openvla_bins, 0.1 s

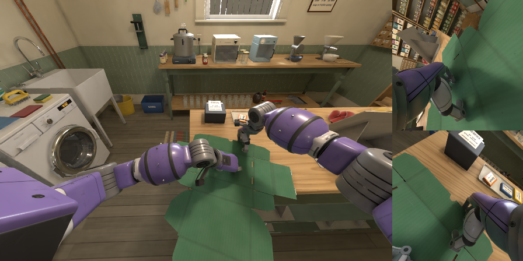R 214 85 619, -1 93 36, 4 -36 93, 31, tips 16 16 107, 16 80 108, 6 44 74, -10 40 66. L 121 162 562, 2 38 92, -100 -5 5, 28, tips 15 -17 107, 16 -76 106, 6 -44 74, -10 -40 66. Base. Head 20 42. Camera 1380, 0 -74 -67

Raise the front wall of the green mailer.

128 127 121 138 122 122 78 128 128 128 128 127 128 128 128 128 128 128 128 128 128 128 128 128 128 87 128 128 128 128 127 129 128 128 128 128 128 128 128 128 128 128 128
